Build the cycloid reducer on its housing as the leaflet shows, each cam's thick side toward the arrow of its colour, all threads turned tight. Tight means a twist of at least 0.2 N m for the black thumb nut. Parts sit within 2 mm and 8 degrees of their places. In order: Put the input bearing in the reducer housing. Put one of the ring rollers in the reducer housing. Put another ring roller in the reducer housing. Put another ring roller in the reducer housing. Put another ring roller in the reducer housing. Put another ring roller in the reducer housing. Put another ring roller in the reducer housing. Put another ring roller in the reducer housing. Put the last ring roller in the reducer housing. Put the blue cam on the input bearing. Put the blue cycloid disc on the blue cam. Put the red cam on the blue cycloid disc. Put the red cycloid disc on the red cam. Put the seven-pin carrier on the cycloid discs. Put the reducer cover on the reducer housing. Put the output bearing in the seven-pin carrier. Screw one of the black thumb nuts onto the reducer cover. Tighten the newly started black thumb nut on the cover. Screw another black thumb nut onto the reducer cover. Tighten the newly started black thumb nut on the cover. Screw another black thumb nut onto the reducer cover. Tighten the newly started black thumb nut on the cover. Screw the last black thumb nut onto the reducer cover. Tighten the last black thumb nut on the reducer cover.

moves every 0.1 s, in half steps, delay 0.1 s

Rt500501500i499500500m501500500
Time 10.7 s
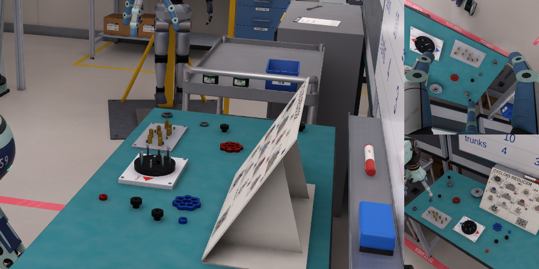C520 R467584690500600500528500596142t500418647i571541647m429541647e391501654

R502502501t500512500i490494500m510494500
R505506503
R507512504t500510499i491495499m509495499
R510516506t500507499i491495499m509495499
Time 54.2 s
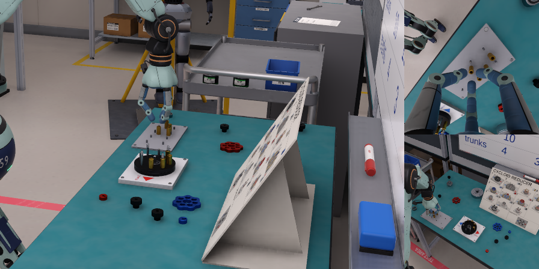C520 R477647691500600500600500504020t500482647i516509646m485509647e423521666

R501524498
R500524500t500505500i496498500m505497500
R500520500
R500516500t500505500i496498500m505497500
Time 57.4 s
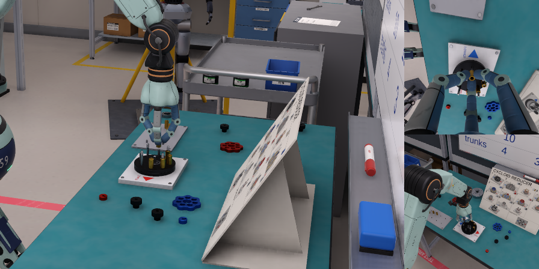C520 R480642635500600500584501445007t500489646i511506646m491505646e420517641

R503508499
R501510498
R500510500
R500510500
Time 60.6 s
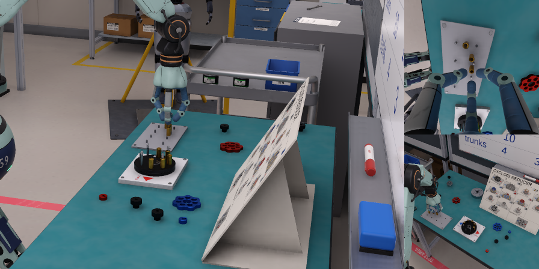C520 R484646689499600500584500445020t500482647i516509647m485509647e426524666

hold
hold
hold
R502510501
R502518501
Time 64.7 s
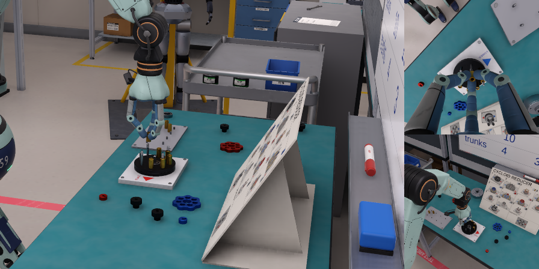C520 R474638634500600500599500517007t500490646i511506646m490506647e414513642

R498506499
R500508500
R500510500
R500510500
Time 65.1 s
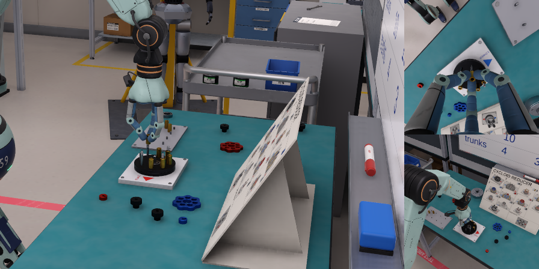C520 R474640634500600500599501517007t500490646i511506646m490506647e415514641

R500510500
R500512500
R500512500
R500512500
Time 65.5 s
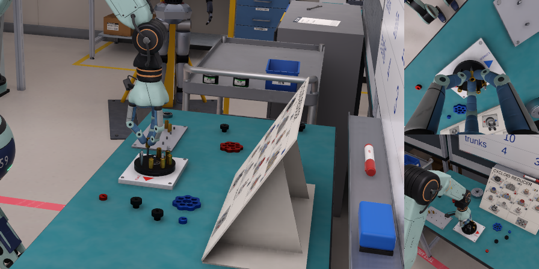C520 R474642634500600500599500517007t500490646i511506646m490506647e416515641

R500510500
R502510501
R502512501
R502512501
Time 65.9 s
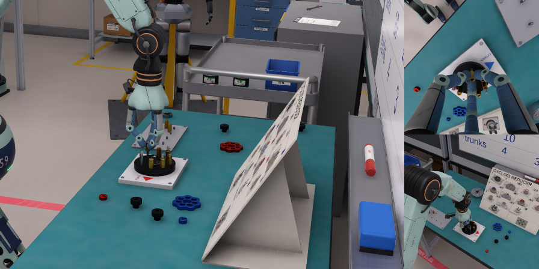C520 R474645634500600500599501517007t500490646i511506646m490506646e418516641

R500512500t500508496i490495495m513494493
R500512500t500509496i488495494m514494492
R502512501t500504498i494497497m507497496
R502510501t500499500i499500500m499500500
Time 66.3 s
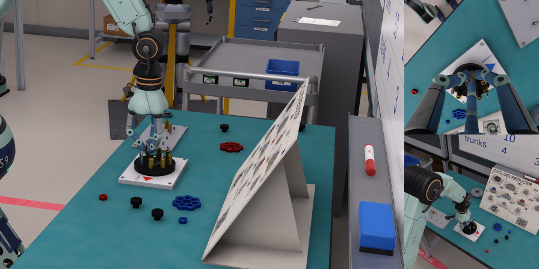C520 R474647634499600500599501517007t500490646i511506646m490506646e419517641

R500508500t500498500i502501500m498501500
R500504500t500497500i503502500m497502500
hold
hold
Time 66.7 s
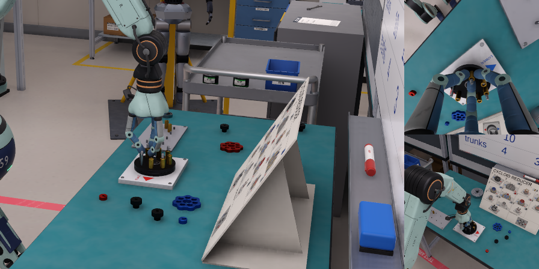C520 R474648634500600500599500517012t500486647i513507646m487507646e420518641

Rt500498500
R500488500
R500468500
R500454507
R502454520
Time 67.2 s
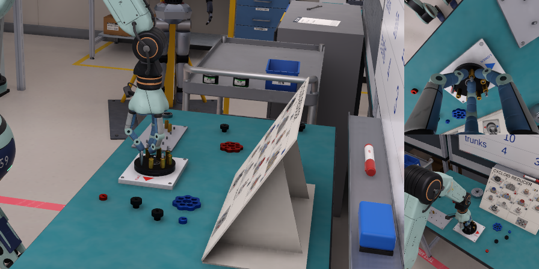C520 R474645634500600500599500517016t500484647i514508646m486508647e418516641

R507466546500492500500t500498500i502501500m498501500
R512484582500480500500
R513498610500468500500
R514506628502456501500
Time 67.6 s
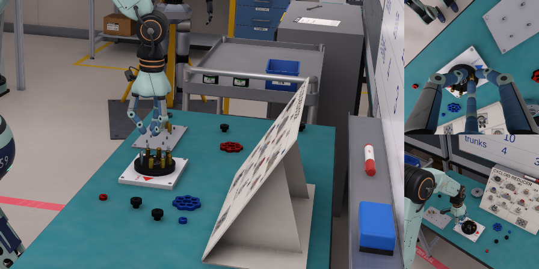C520 R475638644500600499597500524018t500483647i515508646m485509647e415513645

R516508633502450501500
R517510634502450501500
R517512631502450501500
R515512630503450499500
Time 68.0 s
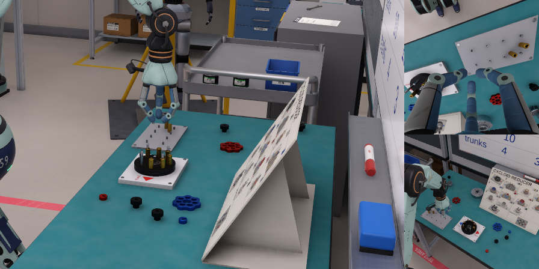C520 R479639673499600499583501556020t500482647i516509646m484509647e419516657

R514514620503448499500
R510520599501448498500
R508524568501456498500
R506526536503470499500
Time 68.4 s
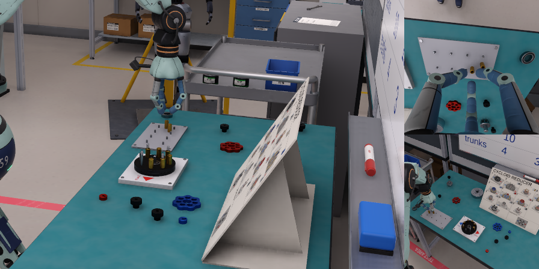C520 R482642698500600499555501583020t500482647i516509646m484509647e424523670

R502520515503484499500
R500510504
R500502500
R501500498500500500500
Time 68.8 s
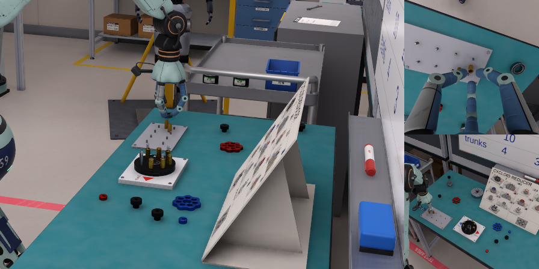C520 R482647704500600500542500591020t500482647i516509646m484509647e426526673

hold
R500500500
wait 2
R498508499
R497518498
